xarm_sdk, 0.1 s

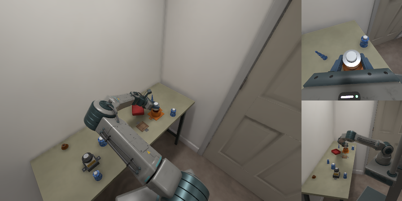R 662 -133 104, 15 -76 -63, -98 -19 0, 52. Base. Camera 3 124 788, 71 -23 -67, -31 -95 0
arm.set_servo_cartesian([662.5, -132.6, 104.4, -179.8, -50.8, -79.3])
arm.set_gripper_position(402)
base.move(0.0, 0.0, 0.0)

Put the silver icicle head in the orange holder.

arm.set_servo_cartesian([661.9, -134.4, 88.3, -179.7, -50.9, -79.2])
arm.set_gripper_position(327)
base.move(-0.1, 0.0, 0.0)
